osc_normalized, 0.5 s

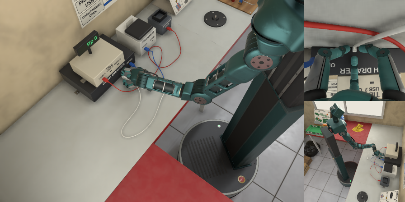R 494 -376 821, 56 -57 -60, 83 40 40, 26, tips 0 -21 152, 19 11 152, -19 11 152. Base. Camera 514 425 1918, -9 -49 -87, -97 24 -3

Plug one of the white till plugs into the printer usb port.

[0.000, 0.000, 0.000, 0.000, 0.000, 0.000, 0.85, 0.000, 0.047, -0.002, -0.035, -0.020, -0.001, 0.039, -0.019, 0.001, 0.000, 0.000, 0.000]
